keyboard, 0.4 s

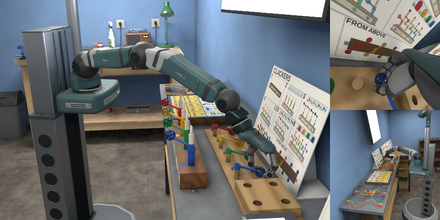R 281 508 902, 0 100 -1, 78 0 -62, 28, tips 15 23 125, 24 66 126, 7 66 126. Base. Camera 541, -1 32 95, 100 2 0

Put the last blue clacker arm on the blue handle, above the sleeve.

> a2 r24 s1 j1 x17 thumb 1 15 -7 index -1 -8 -2 middle -1 -8 -3
